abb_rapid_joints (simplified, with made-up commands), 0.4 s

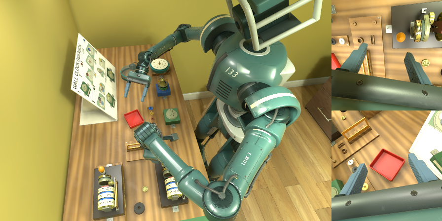R joints 22 60 -37 113 -91 42 -36, 456 -172 118, 40 72 -58, 87 -49 -1, 80. L joints 87 46 -98 108 -80 78 -138, 389 148 129, -20 -16 -97, 29 93 -21, 72. Torso joints 468. Base. Camera 448 543 912, -13 -60 -79, -98 18 2
T_ROB_R: MoveAbsJ [21.5,59.9,-36.7,113.0,-91.3,41.8,-35.6], v10, fine, tool0;
T_ROB_R: g_MoveTo 79.7;
T_ROB_L: MoveAbsJ [87.4,45.5,-98.3,108.3,-80.0,78.5,-137.6], v10, fine, tool0;
T_ROB_L: g_MoveTo 72.3;
Set_torso [467.7];
Set_base [0.0,0.0,0.0];

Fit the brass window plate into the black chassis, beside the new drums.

T_ROB_R: MoveAbsJ [21.2,59.7,-35.9,113.2,-91.5,42.4,-35.3], v10, fine, tool0;
T_ROB_L: MoveAbsJ [84.2,45.0,-96.0,98.4,-67.4,73.2,-115.1], v100, fine, tool0;
T_ROB_L: g_MoveTo 109.8;
Set_torso [464.7];
Set_base [-0.1,0.0,0.0];
